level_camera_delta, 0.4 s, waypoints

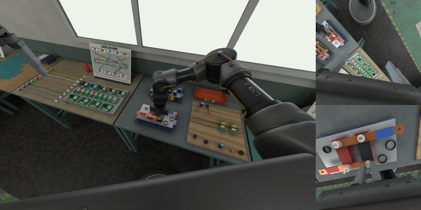R 11 604 370, -1 100 0, 95 1 -30, 16. L -366 171 227, 0 100 0, -94 0 -35, 110. Base. Camera 1532, 0 79 61, 100 0 0

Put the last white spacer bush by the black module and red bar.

R500500500500500500511 L500500500 B500500500
